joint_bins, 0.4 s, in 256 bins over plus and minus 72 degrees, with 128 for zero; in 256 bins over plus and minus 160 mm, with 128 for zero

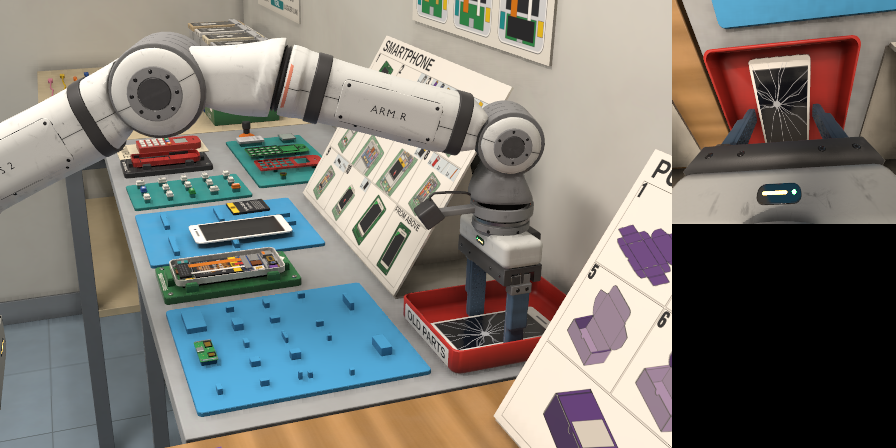R joints 17 56 49 0 75 -18, 748 -214 16, 0 -1 -100, -2 100 -1, 81. Torso joints 340. Base. Camera 309 -1012 492, 27 89 -37, 96 -30 0

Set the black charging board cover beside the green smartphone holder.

127 116 138 128 130 129 102 128 128 128 128
